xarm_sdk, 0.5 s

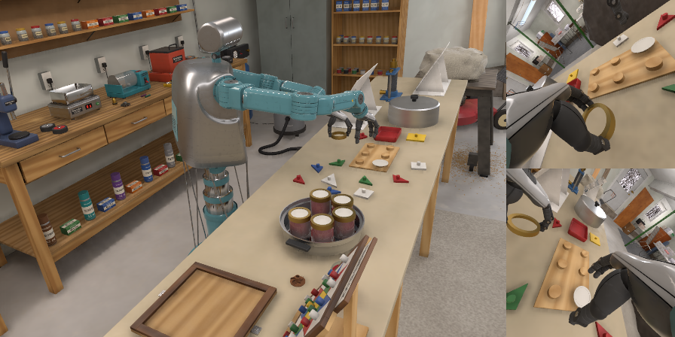R 609 -307 143, -1 1 -100, 95 32 -1, 81, tips 15 -1 124, 24 95 125, 6 95 126. L 609 -75 79, 1 0 -100, -96 28 -1, 66, tips 15 -6 124, 23 -86 125, 6 -86 125. Base. Camera -259 -1718 818, 23 87 -44, 95 -29 -8
right.set_servo_cartesian([609.4, -306.6, 142.8, -179.3, -0.5, 108.9])
right.set_gripper_position(716)
right.move_thumb(14.7, -0.9, 124.3)
right.move_index(24.0, 94.8, 125.2)
right.move_middle(6.2, 95.2, 125.5)
left.set_servo_cartesian([608.5, -75.5, 79.0, -179.7, 0.3, -106.1])
left.set_gripper_position(580)
left.move_thumb(14.9, -5.7, 124.4)
left.move_index(23.4, -86.5, 125.3)
left.move_middle(5.7, -86.1, 124.8)
base.move(0.0, 0.0, 0.0)

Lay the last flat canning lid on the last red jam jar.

right.set_servo_cartesian([651.5, -341.2, 103.7, -179.6, 0.0, 55.2])
right.set_gripper_position(714)
right.move_thumb(14.6, -0.9, 124.3)
right.move_index(24.0, 95.0, 125.1)
right.move_middle(6.1, 94.7, 124.7)
left.set_servo_cartesian([608.5, -75.5, 89.0, -179.8, 0.3, -106.1])
left.set_gripper_position(448)
left.move_thumb(16.9, -40.9, 118.6)
left.move_index(22.0, -68.2, 123.5)
left.move_middle(5.4, -68.1, 120.9)
